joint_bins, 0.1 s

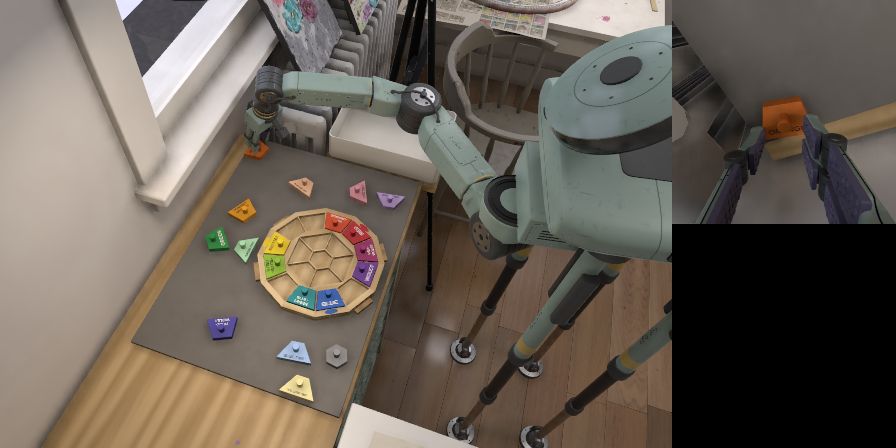R joints 59 98 -87 69 -95 83 -136, 857 -300 66, 25 -16 -96, 55 83 0, 37. Torso joints 590. Base. Camera 492 725 1172, 8 -57 -82, -99 -16 2

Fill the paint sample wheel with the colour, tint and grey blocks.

128 127 127 129 127 127 129 1 128 128 128 128
